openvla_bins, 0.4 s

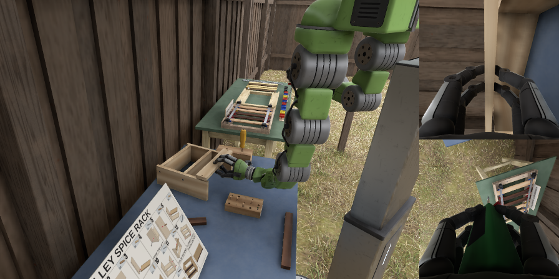R 462 -326 1530, -10 68 73, -85 -44 29, 17, tips 20 -16 144, 18 18 145, -18 18 146, -18 -18 145. L 36 113 1319, -88 -22 42, -2 90 43, 8, tips 18 12 146, 18 -12 146, -18 -12 146, -18 12 146. Base. Camera 790, 3 -90 -43

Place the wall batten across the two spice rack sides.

128 128 128 128 128 128 6 128 128 128 128 128 128 128 128 128 128 128 128 128 130 129 128 128 128 0 128 128 128 128 128 128 128 128 128 128 128 128 128 128 128
